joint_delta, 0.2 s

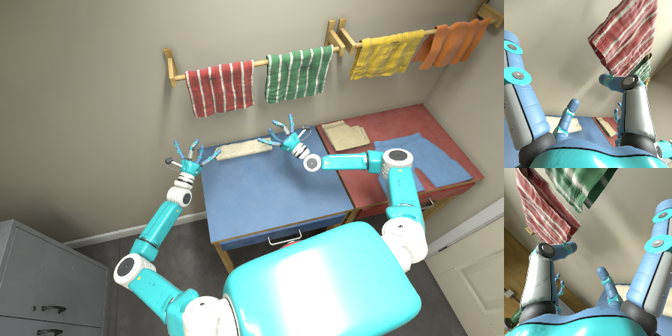R joints 62 53 -73 102 -54 -44 -52, 626 -138 1059, 85 44 28, 25 14 -96, 46, tips 0 -30 123, 97 0 107, 0 30 123, -84 0 117. L joints 51 49 -53 88 -100 -20 -15, 652 160 1052, 75 -60 28, -24 16 96, 46, tips 0 30 123, 98 0 107, 0 -29 123, -85 0 117. Torso joints 413. Base. Camera -52 158 1868, 54 -16 -83, -34 -94 -5

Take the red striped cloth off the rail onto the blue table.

R492440513482497400439501t500501500i501500499m500500500r500500500 L439422598514604490285501t500500500i501500499m500500500r500500500 B500500500
